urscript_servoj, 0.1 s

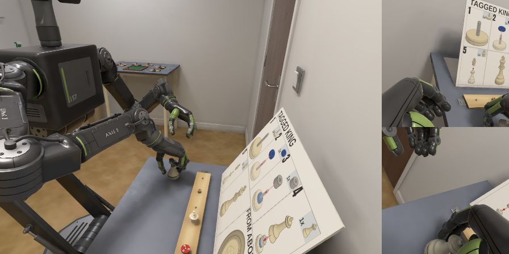R joints 73 45 -88 118 47 -62 50, 452 -88 32, 0 -1 -100, 86 52 0, 36, tips 15 22 124, 24 72 126, 6 72 125, -10 40 66, -22 39 59. L joints 14 25 -18 127 40 -67 61, 447 58 96, 7 -78 -62, -100 -9 0, 42, tips 15 -19 124, 21 -75 125, 4 -75 125, -12 -76 122, -28 -78 109. Torso joints 411. Base. Camera 627 -681 481, -17 89 -43, 98 20 2
servoj([1.2659, 0.7797, -1.5276, 2.0647, 0.8127, -1.0762, 0.8753]) # right
rq_move(161) # right
set_thumb([0.015, 0.022, 0.124]) # right
set_index([0.024, 0.072, 0.126]) # right
set_middle([0.006, 0.072, 0.125]) # right
set_ring([-0.010, 0.040, 0.066]) # right
set_little([-0.022, 0.039, 0.059]) # right
servoj([0.2368, 0.4350, -0.3109, 2.2132, 0.6972, -1.1702, 1.0606]) # left
rq_move(145) # left
set_thumb([0.015, -0.019, 0.124]) # left
set_index([0.021, -0.075, 0.125]) # left
set_middle([0.004, -0.075, 0.125]) # left
set_ring([-0.012, -0.076, 0.122]) # left
set_little([-0.028, -0.078, 0.109]) # left
set_torso([0.411])
set_base([0.000, 0.000, 0.0000])

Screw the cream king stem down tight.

servoj([1.3209, 0.8219, -1.5675, 1.9668, 1.1393, -0.8478, 0.3380]) # right
rq_move(160) # right
set_thumb([0.015, 0.021, 0.124]) # right
set_index([0.023, 0.072, 0.125]) # right
set_ring([-0.010, 0.040, 0.065]) # right
set_little([-0.021, 0.040, 0.059]) # right
rq_move(144) # left
set_thumb([0.015, -0.018, 0.124]) # left
set_index([0.021, -0.076, 0.125]) # left
set_ring([-0.012, -0.077, 0.122]) # left
set_little([-0.028, -0.077, 0.109]) # left
set_base([0.000, 0.000, -0.0001])
